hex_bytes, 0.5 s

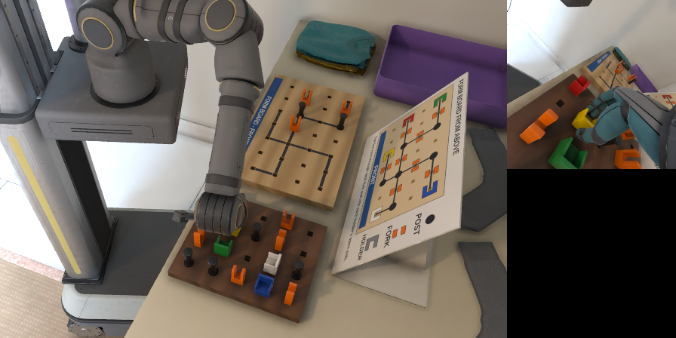R 0 771 513, 0 100 0, 33 0 94, 32, tips 12 17 105, 18 62 105, 4 62 105. Base. Camera 1573, 4 76 65, 100 -6 0

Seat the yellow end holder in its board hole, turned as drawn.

7FE7FB831800800800E5C7FD8397F68007D27F68007DC7F6800800800
